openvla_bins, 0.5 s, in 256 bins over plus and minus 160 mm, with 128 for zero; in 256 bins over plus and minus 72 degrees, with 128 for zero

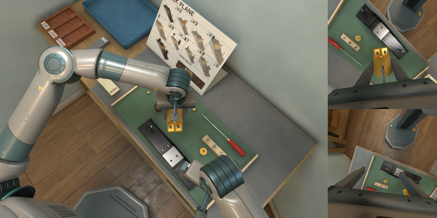R 118 242 715, 0 40 92, -82 -52 23, 128. L 42 24 912, 1 39 92, -100 5 -1, 60. Base. Camera 1012, 0 -40 -92

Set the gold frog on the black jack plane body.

128 128 128 128 128 128 255 110 195 130 128 108 82 99 128 128 128
